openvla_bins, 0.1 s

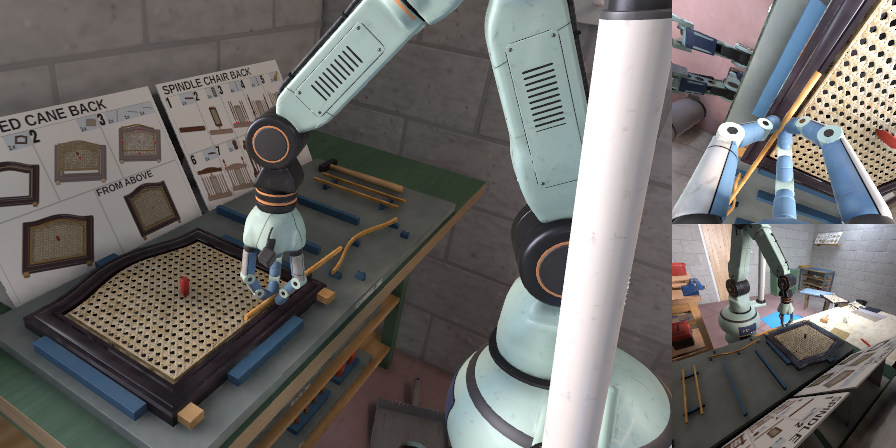R -98 107 818, -8 89 44, -85 -29 43, 3, tips 0 -13 146, 7 5 146, -6 4 146. Base. Camera 586, 10 -87 -48

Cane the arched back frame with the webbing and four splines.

117 134 116 126 128 127 0 128 128 128 128 128 128 128 128 128 128 128 128
